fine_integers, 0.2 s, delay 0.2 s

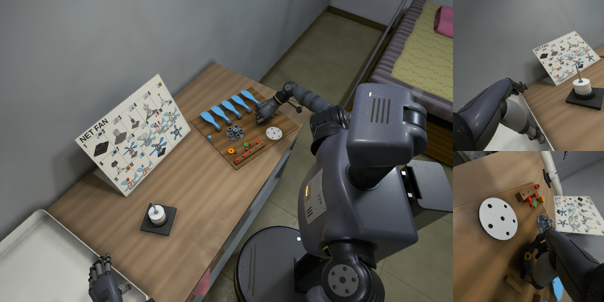R 239 -603 10, 31 -22 -93, 62 79 2, 7, tips 17 31 106, 18 62 108, 6 44 66, -10 42 58, -22 41 53. L 668 213 151, 16 -54 -82, -67 55 -50, 96, tips 15 12 123, 21 -106 124, 4 -106 125, -13 -107 122, -28 -104 102. Base. Camera 358 361 1088, 2 -57 -82, -99 -11 5
23867,-60287,977,9110,26148,-1492,681,1716,3119,10632,1789,6169,10759,611,4431,6614,-974,4209,5844,-2175,4098,5295,66829,21267,15122,11337,-27164,9123,9600,1512,1202,12308,2107,-10568,12423,401,-10622,12529,-1250,-10689,12154,-2810,-10439,10220,0,0,0

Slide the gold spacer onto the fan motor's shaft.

23805,-60248,462,9114,26155,-1464,205,1811,3375,10533,1883,5623,10580,613,4445,6575,-972,4205,5771,-2155,4095,5221,66829,21258,15107,11338,-27162,9123,9600,1512,1201,12308,2106,-10567,12423,401,-10621,12529,-1250,-10689,12154,-2810,-10439,10220,0,-1,0
